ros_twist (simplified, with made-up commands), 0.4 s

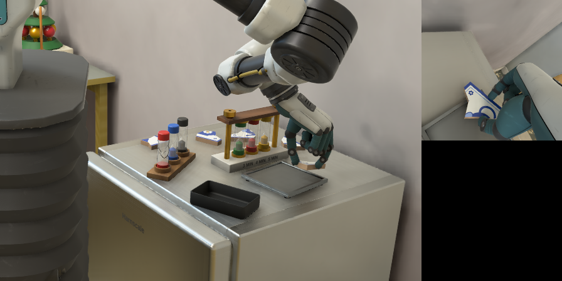R 237 -572 779, 3 -2 -100, -42 -91 0, 18, tips 15 22 124, 15 67 125, 6 44 64, -10 41 57, -22 42 52. Base. Camera -928 -201 1251, 93 -14 -34, -13 -99 5

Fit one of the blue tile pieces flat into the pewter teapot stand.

twist: {linear: {x: -0.025, y: 0.030, z: -0.020}, angular: {x: 0.00, y: 0.01, z: -0.30}}
gripper: {position: 0.003}
thumb: {thumb_x: -0.001, thumb_y: 0.003, thumb_z: 0.000}
index: {index_x: 0.000, index_y: -0.004, index_z: 0.001}
middle: {middle_x: 0.000, middle_y: 0.000, middle_z: 0.000}
ring: {ring_x: 0.000, ring_y: 0.000, ring_z: 0.000}
little: {little_x: 0.000, little_y: 0.000, little_z: 0.000}
cmd_vel: {linear: {x: 0.000, y: 0.000}, angular: {z: 0.000}}
